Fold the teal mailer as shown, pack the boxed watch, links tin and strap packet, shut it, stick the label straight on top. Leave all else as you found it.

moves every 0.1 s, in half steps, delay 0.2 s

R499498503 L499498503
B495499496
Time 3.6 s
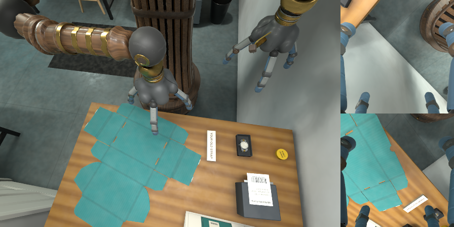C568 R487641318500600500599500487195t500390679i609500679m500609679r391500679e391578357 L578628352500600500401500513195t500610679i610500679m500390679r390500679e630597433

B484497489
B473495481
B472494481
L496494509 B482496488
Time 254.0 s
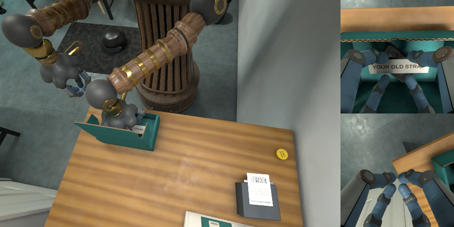C568 R403648341500600499516499401015t500483679i517500679m500517679r483500679e413609441 L452668305500600500583500556056t500541679i536499679m501466679r465500679e529588376

L531442554
L550460570502498499500e545538550
L566478575r500500501e548542562
L581492557
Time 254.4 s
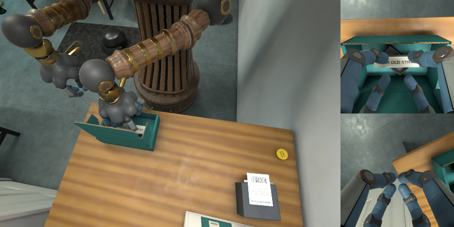C568 R403648341500600499516499401015t500483679i517500679m500517679r483500679e413609441 L456655312500600499583500556056t500542679i537500679m500466678r465500678e535592380

L593500525502498496500
L603504498
L606506487501500495500
L607506484
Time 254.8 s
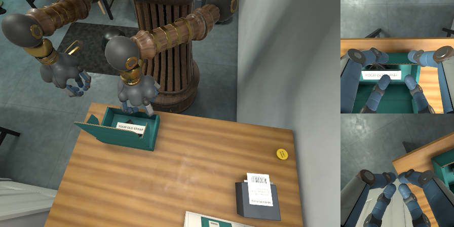C568 R403648342500600499516499401015t500483679i517500679m500517679r483500679e413609441 L472651323500600499582500557057t500542679i537500679m500466678r465500679e545601395

L605504485500500496500e534506522
L606504483500500496500
L605504481499500494500
L603504478
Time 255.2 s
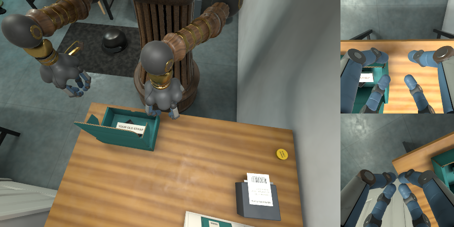C568 R403648341500600499516499401015t500483679i517500679m500517679r483500679e413609441 L495653319502600499582499557057t500542679i537500679m500466678r465500679e552604404

L601504471500500496500
L600504465500500496500
L596502463500498496500e540484481
L596502463500498496500e543482478
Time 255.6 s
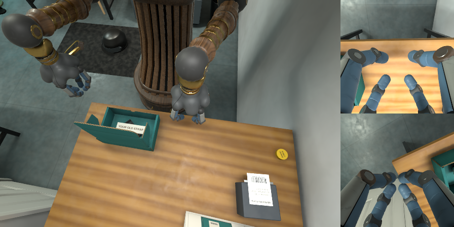C568 R403648341500600499516499401015t500483679i517500679m500517679r483500679e413609441 L518654314504600499582497557057t500542679i537500679m500466678r465500679e558604407

L598502462500500496500e540480477
L595504461498500497500e538480478
L595502461498500497500e539478475
L595502461498500497500e540476472
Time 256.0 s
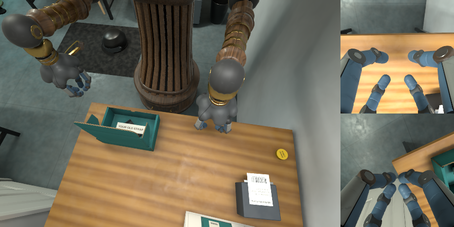C568 R403648341500600499516499401015t500483679i517500679m500517679r483500679e413609441 L540655305507600499582495557057t500542679i537500679m500466678r465500679e567601404

L595502461498500497500
L594502462498500497500
L595500461
L595500461498500497500
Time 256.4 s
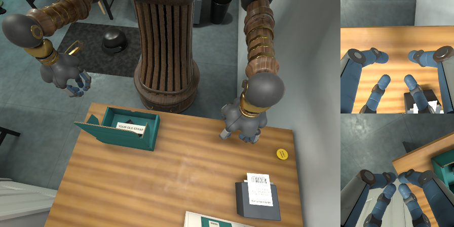C568 R403648341500600499516499401015t500483679i517500679m500517679r483500679e413609441 L561656296509600499582493557057t500542679i537500679m500466678r465500679e575596399

L594502462
L594502462498498497500
L594500462497498495500e533456458
L587500463497500495500
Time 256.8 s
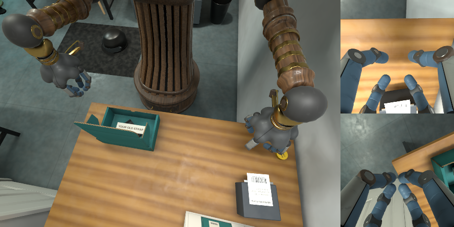C568 R403648341500600499516499401015t500483679i517500679m500517679r483500679e413609441 L583657287511599499582492557057t500542679i537500679m500466678r465500679e583589392

L576500468
L551498480
L521496492
L501496502499500498500
